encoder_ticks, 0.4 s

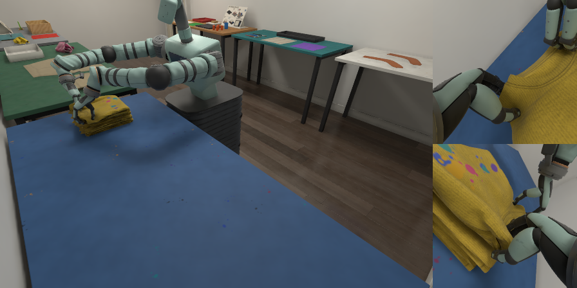R joints 88 48 -59 65 133 -81 -42, 651 -121 83, 16 1 -99, -3 100 0, 27, tips 12 20 105, 19 61 105, 3 58 106. L joints 103 37 -80 81 84 -85 99, 653 29 82, 0 0 -100, -100 -3 0, 31, tips 14 -15 104, 18 -59 105, 3 -58 105. Torso joints 151. Base. Camera 792 1080 582, -52 -63 -57, -77 64 0
3054,2589,1372,2787,3560,1130,1576,27,12,20,105,19,61,105,3,58,106,3221,2473,1134,2973,2998,1085,3178,31,14,-15,104,18,-59,105,3,-58,105,151,0,0,2048

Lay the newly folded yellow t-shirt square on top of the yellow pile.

3055,2595,1371,2787,3565,1119,1580,37,13,16,105,17,66,105,3,63,106,3220,2467,1137,2953,2998,1091,3162,48,13,-5,104,18,-67,105,3,-65,105,151,0,0,2048
